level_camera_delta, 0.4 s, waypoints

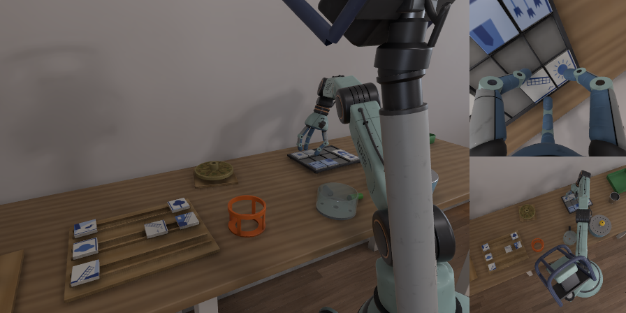R 294 441 1122, -29 95 -15, -79 -15 59, 60, tips 0 -38 147, 32 19 146, -33 20 147. Base. Camera 1260, -1 39 92, 100 2 0

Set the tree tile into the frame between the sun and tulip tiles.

R458460468499515502510t500495500i506503500m496502500 B500500500
